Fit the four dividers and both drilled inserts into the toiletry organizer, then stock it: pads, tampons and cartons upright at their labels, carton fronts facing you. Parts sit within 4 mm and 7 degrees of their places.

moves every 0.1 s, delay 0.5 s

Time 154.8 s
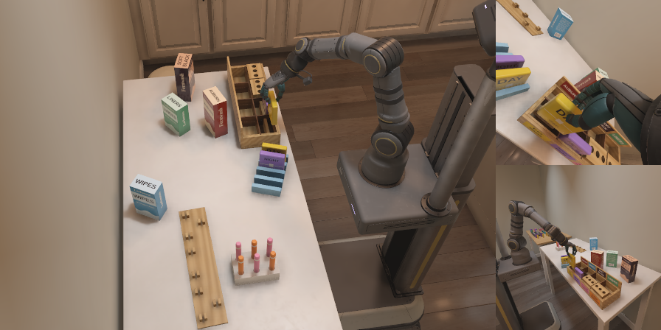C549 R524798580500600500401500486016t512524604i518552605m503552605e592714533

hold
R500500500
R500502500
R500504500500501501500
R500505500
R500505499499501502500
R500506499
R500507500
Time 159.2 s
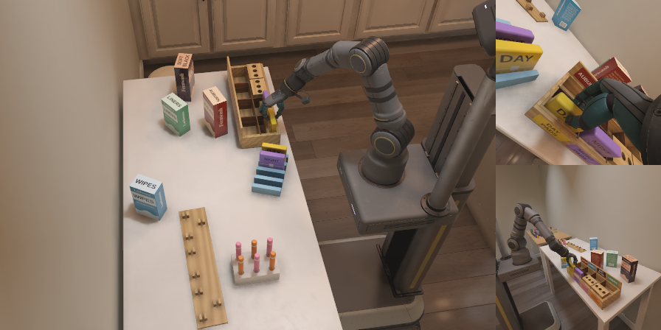C549 R524816580498600499401497487022t512521604i518554605m503556605e585718539

hold
R499489500t500498500i500503500m500502500
R499479500
R499472497500498500500i500502500
R500474493500494500500
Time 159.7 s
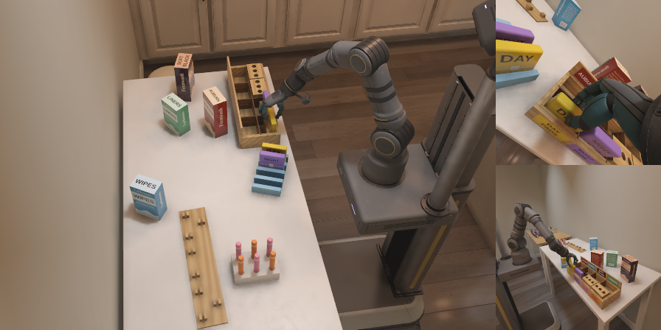C549 R524816580498600499401497487024t513521604i518558605m503558605e585718539

R500480485500488500500t500499500
R500486477500482500500
R499490471500477499500
R499493469500475499500
R498495469500475499500
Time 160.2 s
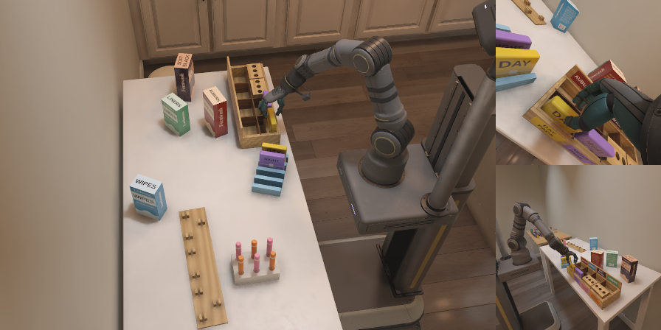C549 R524810580497600499401497486028t513519604i518560605m503560605e588716537

R499496469500475500500
R499497469500475500500
R499497469500475500500
R499498469500475499500
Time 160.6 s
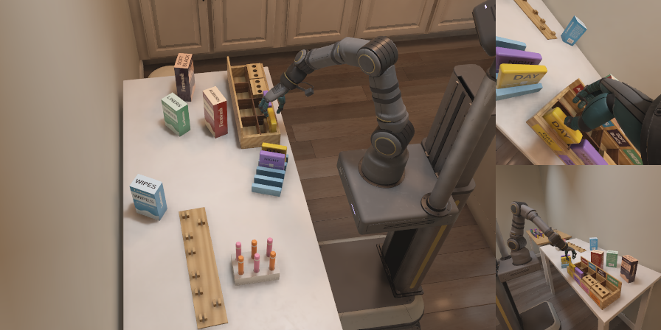C549 R524805572498600499406498467029t513519604i518560605m503560605e590715535

R499498469501475499500
R499498469500475499500
R499498469500475500500
R499498469500475500500
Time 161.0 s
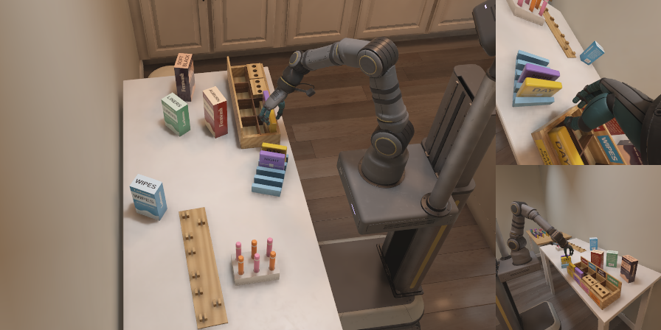C549 R524803562498600499419498442029t513519604i518560605m503560605e590715534

R499499469500476500500
R499500469500476500500
R499503470500476500500
R499506475500479500500
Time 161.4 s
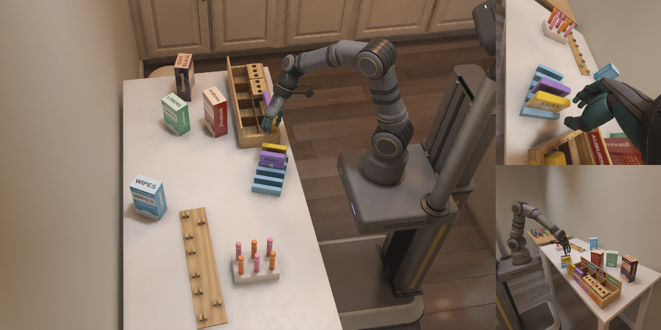C549 R524803552500600499439499421029t513519604i518560605m503560605e588715532

R499509481500485500500
R500507489500491500500
hold
hold
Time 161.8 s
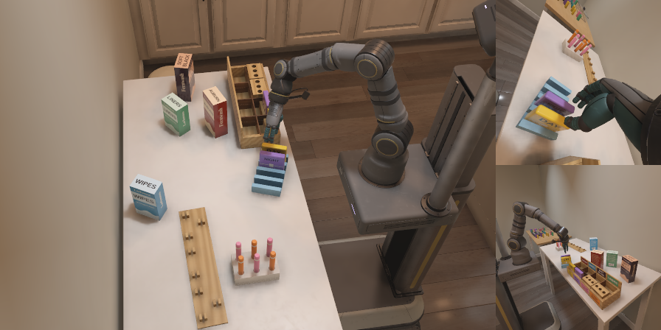C549 R524803542499600499462499407029t513519604i518560605m503560605e586715531

hold
hold
R500509501
R500518501500500499500
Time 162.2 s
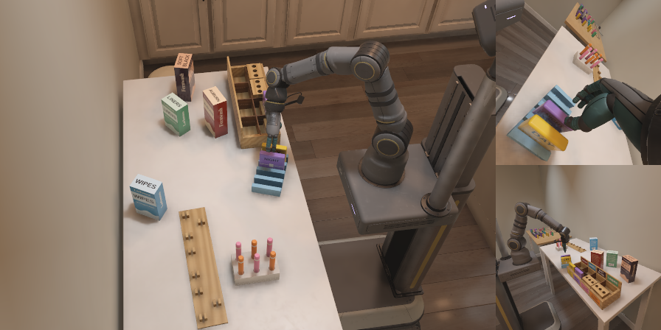C549 R524805536499600499479499402029t513519604i518560605m503560605e584716531

R500524501
R499523500
R499520500
R500516500
R500512500
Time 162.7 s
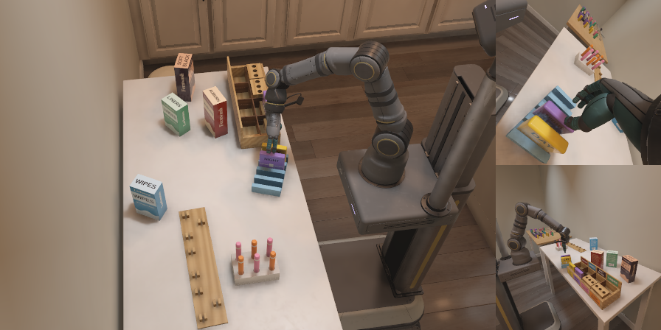C549 R524805536499600499480499402029t513519604i518560605m503560605e584716531

R500508500
hold
hold
hold
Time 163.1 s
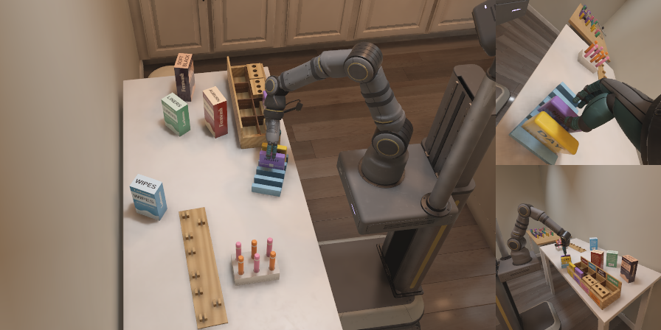C549 R524814536500600499480500402029t513519604i518560605m503560605e580719533

hold
Rt500505500i500494500m501495500
hold
Ri500494500m500495500
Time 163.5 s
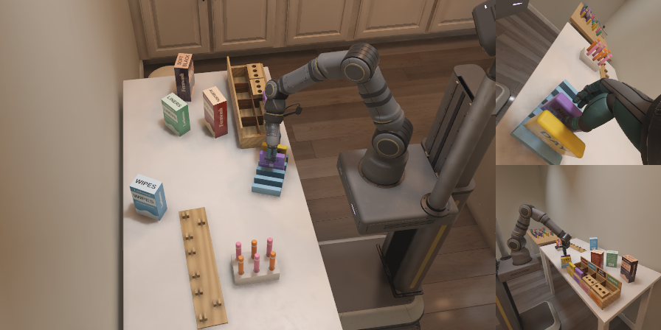C549 R524816536500600499480499402029t513519604i518560605m503560605e579720534

Rt500504500i500494500m500495500
Ri500494500m500495500
Rt500499500i500499500m500495500
Rt500503499i499497499m500500499
Rt501508498i499495498m500500499
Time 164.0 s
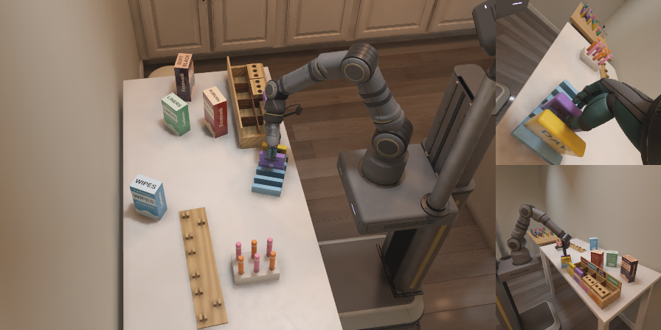C549 R524816536500600499480500402021t513522604i518555606m504556605e579720534

Rt501513497i499493498m500499499
Rm500497499
Ri500492498
hold
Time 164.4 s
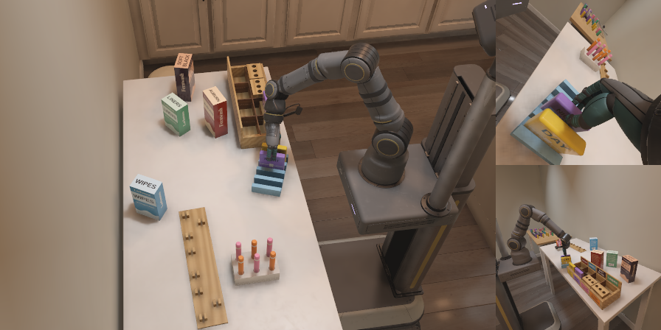C549 R524816536500600499480500402018t513522605i518552606m503552606e579720534

Rm500496499
hold
hold
R500487500
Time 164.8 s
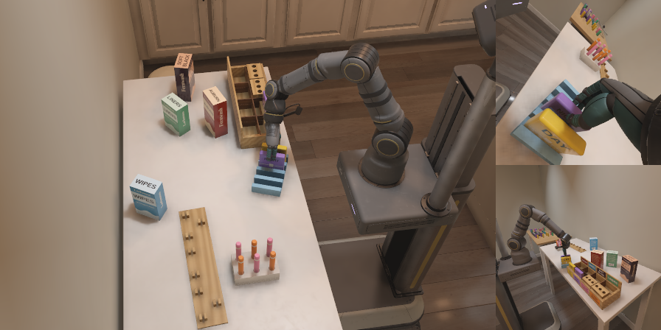C549 R524816536500600499480500402016t513524604i517552606m503553605e579720534

R499473500
R499459500
R499452500
R500444502500501500500
R499439504500502500500
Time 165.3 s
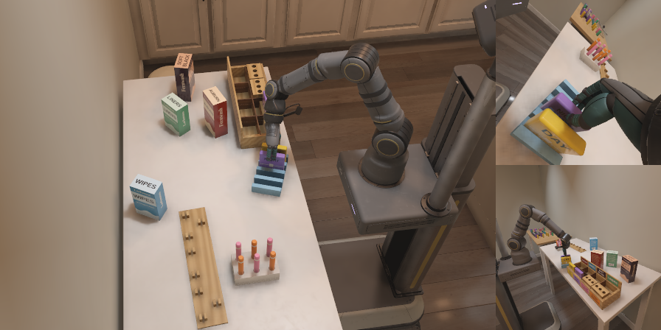C549 R524816536500600499480499402016t513524604i518552606m503552605e579719534

R498441509500505500500
R497449515500508500500
R496462524500512500500
R494473532500516500500
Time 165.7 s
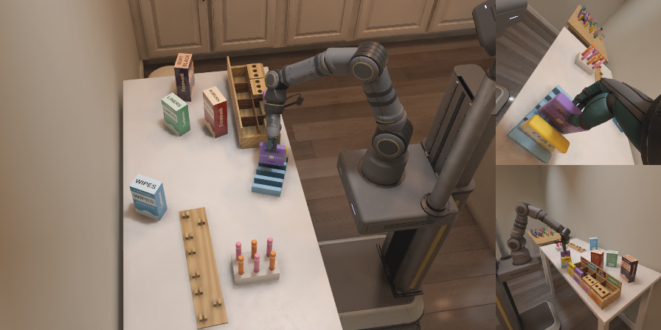C549 R524802536500600500479500402016t513524604i518552606m503552605e585715531

R493485540500521500500
R492492545500524500500
R492497547500525500500
R492499548500525500500
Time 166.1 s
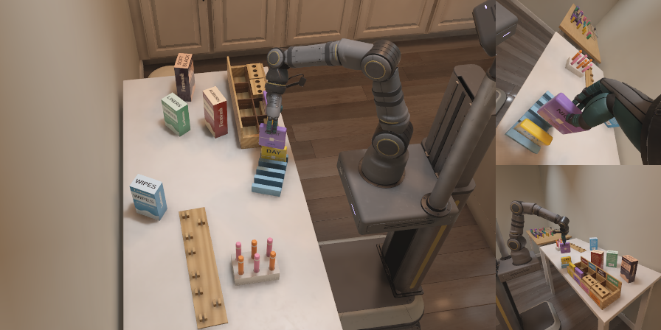C549 R523784540500600500472500404016t513524604i518552606m503552605e591713528

R491500547500525500500
R491500547500525500500
R491500547500525500500
R491500547500525500500
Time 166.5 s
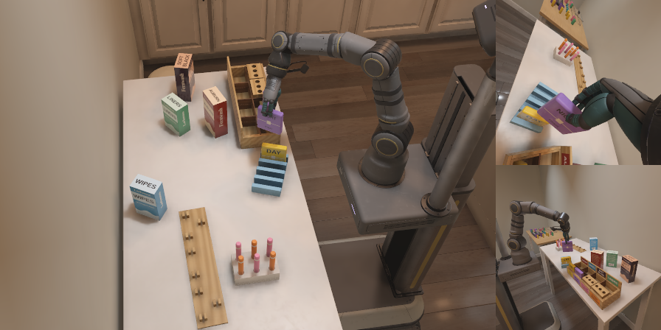C549 R521780554500600500449500414016t513524604i518552606m503552605e591714531

R492500548500525500500
R492500548500525500500
R492500548501525501500
R491501547501525501500
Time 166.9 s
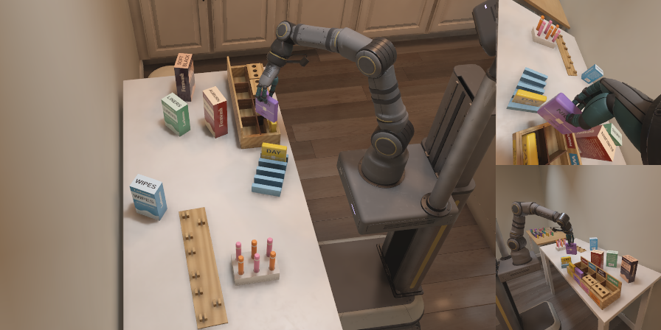C549 R518780569500600499427500431016t513524604i518552606m503552605e588716535

R491505544501524501500
R492510541500522500500
R494521533500518500500
R495531524500513500500
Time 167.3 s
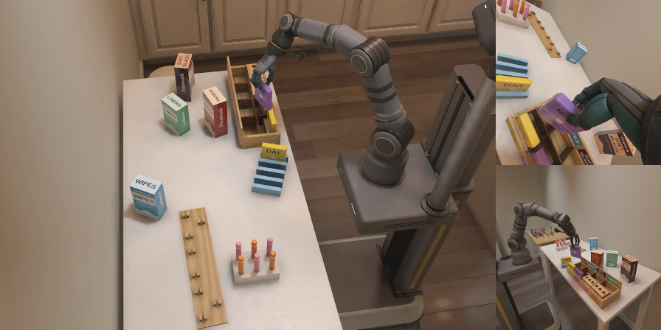C549 R515780585500600499411500454016t513524604i518552606m503552605e585718540

R497540514501508500500
R499542507
R500536503
R500528501
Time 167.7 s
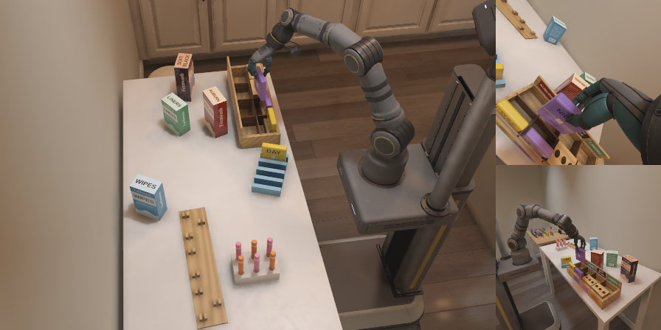C549 R513783598500600499402500478016t513524604i518552606m503552605e582722544

R499516500
hold
hold
hold
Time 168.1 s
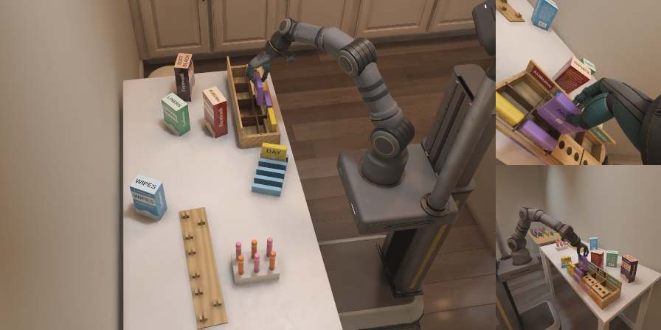C549 R512796602500600500401500485016t513524604i518552606m503552605e579725547

hold
hold
hold
R500499499
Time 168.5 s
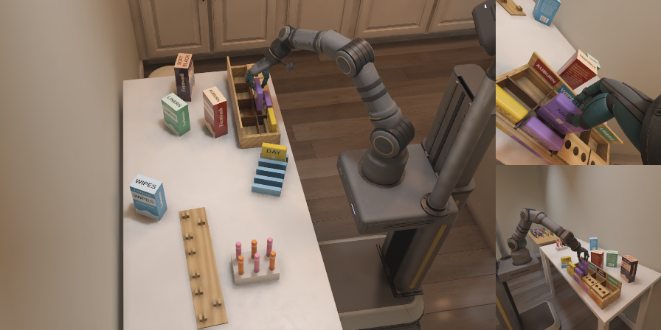C549 R512800602500600500401500485016t513524604i518552606m503552605e578726548

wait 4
R500502500
R500504499500501501500
R500506499499501501500
R500506499
R500506500
R500507500
R500507500
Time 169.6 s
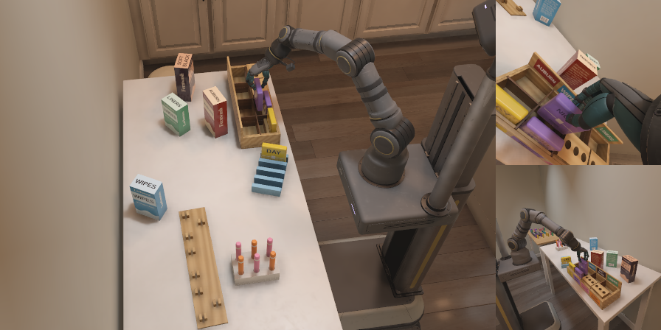C549 R512800602500600500401500485016t513524604i518552606m503552605e578726548

R500508499
R499507500
R499507500
R499507500
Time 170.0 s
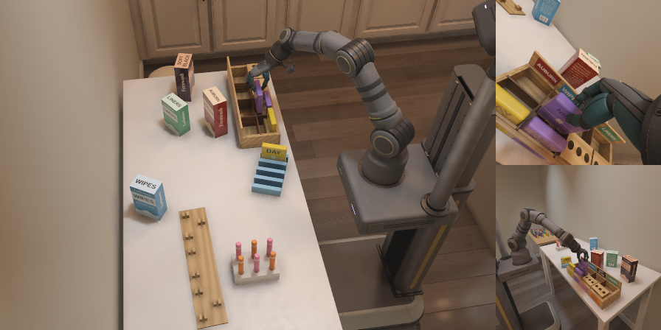C549 R512802602499600499401499486016t513524604i518552606m503552605e578726549

R500507500
R500508500
R500507500
R500508499
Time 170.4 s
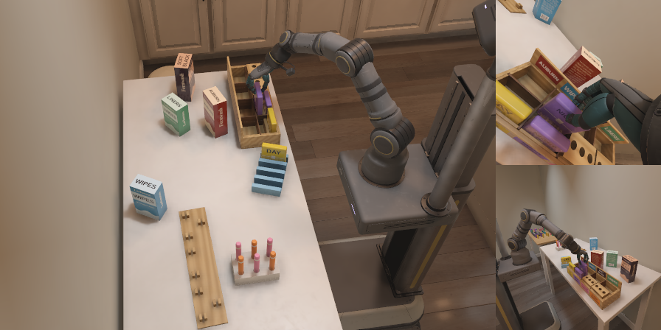C549 R512805602499600499401499486016t513524604i518552606m503552605e578727549

R500507499
R500508499
R499507500
R499507500
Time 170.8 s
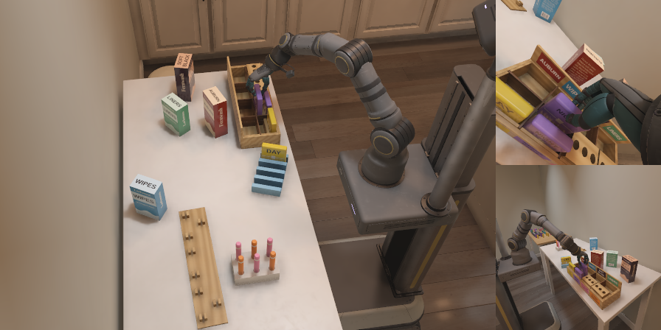C549 R512807602499600499401499486016t513524604i518552606m503552605e577728550

R499507500e496503500
R500506500e496503499
R500507499
R500507500
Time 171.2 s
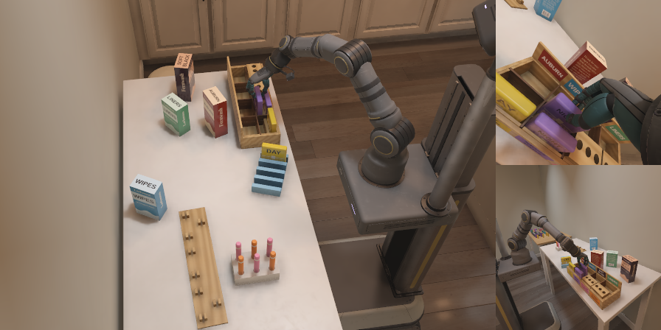C549 R512810602499600499401499486016t513524604i518552606m503552605e577728551

R500507500
R500507500
R500506500
R500506500
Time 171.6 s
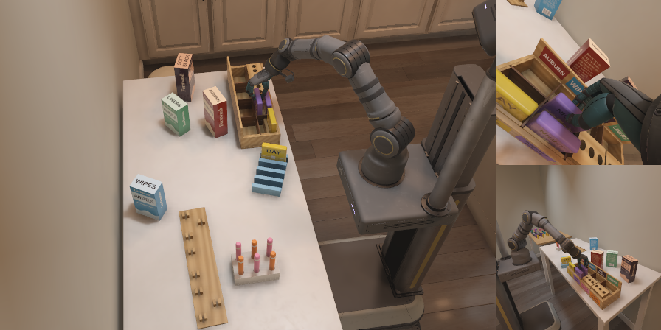C549 R512812602499600499401499486016t513524604i518552606m503552605e576729551

R499505500
hold
hold
hold
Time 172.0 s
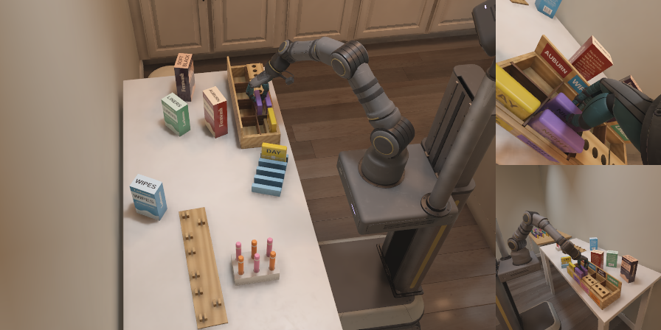C549 R512814602499600499401499486016t513524604i518552606m503552605e575730551

Rt500506498i500495498m500498499
Rt500501500i500499500m500499500
Rt500499500i500501500m500501500
Rt500499500i500502500m500502500
R500500500t500499500i500503500m500503500
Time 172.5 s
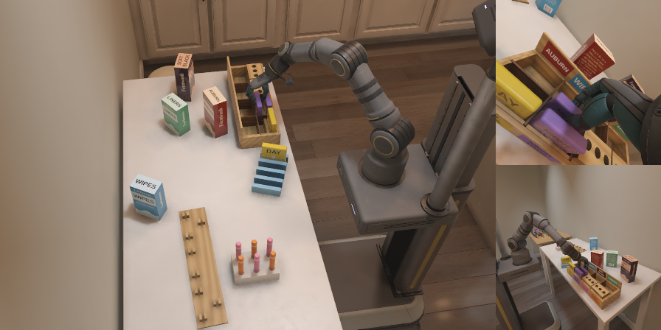C549 R512816602499600499401499486016t513524604i518552606m503552605e575731552

Rt500498500i500503500m500503500
Rt500496500i500503500m500504500
hold
hold
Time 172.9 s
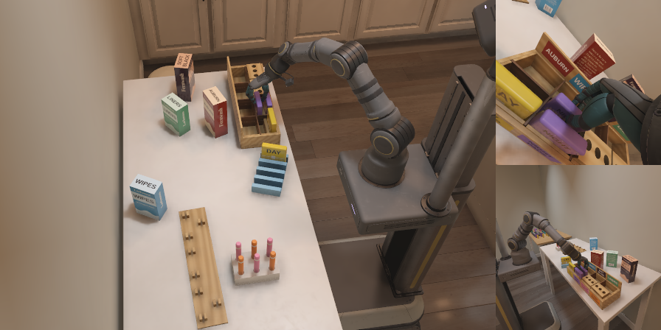C549 R512816602499600499401499486019t512522605i518553606m503553605e575731552

hold
Rt501497500
Rt501496500
hold
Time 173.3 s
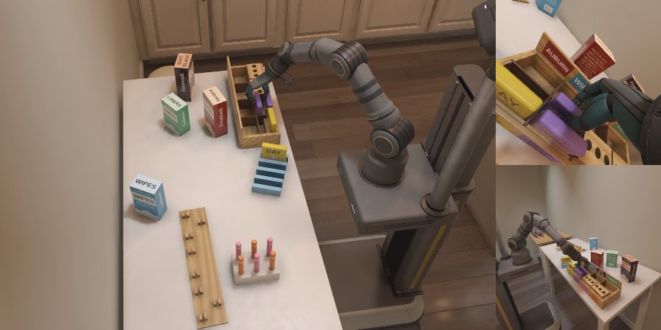C549 R512816602499600499401499486024t512520604i518556606m503557605e575731552

Rt500495500
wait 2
R500490500t500492501i500505500m500502500
R500480499i500504500
R500474498500499500500t500492501
R501475494500497500500
R503481485500491500500t500502500
R505485476500485500500t500506500
R507489468500480500500
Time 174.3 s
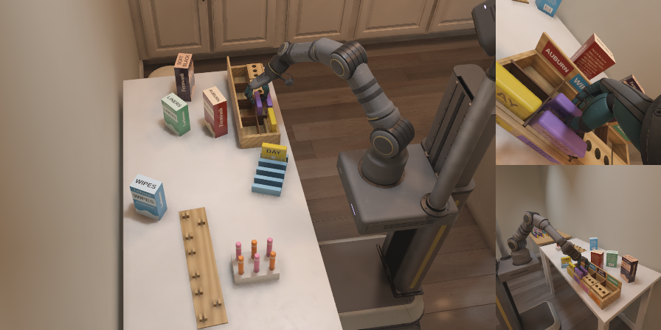C549 R512815602499600499401499486029t513518604i518559606m503559605e575730551

R508492464500478500500
R509494462500477499500
R509496462500477499500
R509497462500477499500
